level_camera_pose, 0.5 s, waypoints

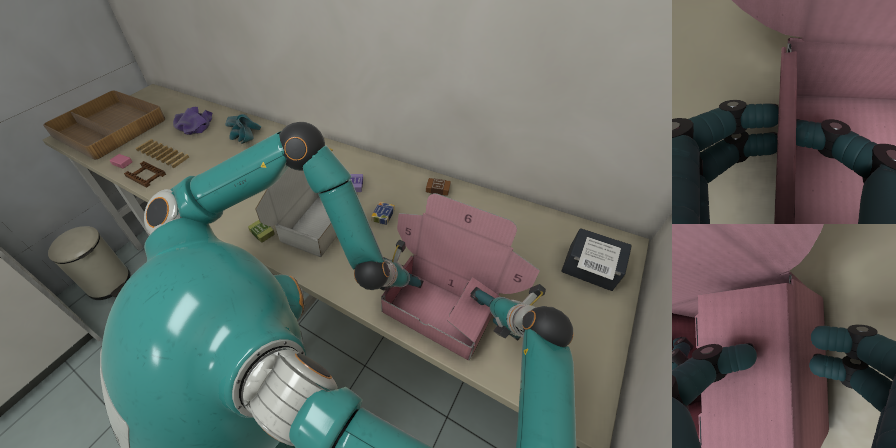R 279 773 454, -7 77 63, 71 49 -51, 36, tips 0 -28 129, 12 26 130, -12 26 131. L 107 816 597, 39 76 52, 80 0 -60, 4, tips 0 12 128, 12 -10 129, -12 -10 129. Base. Camera 855, -7 71 70, 100 10 0
R570693363493577563571549449036t500500500i500500500m500500500 L527704399539576552580500440004t500500500i500500500m500500500 B500500500

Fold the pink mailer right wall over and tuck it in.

R569702365524577559580519443035t500501500i500500501m500501499 L527706399539576552580500440000t500489493i500510495m500509495
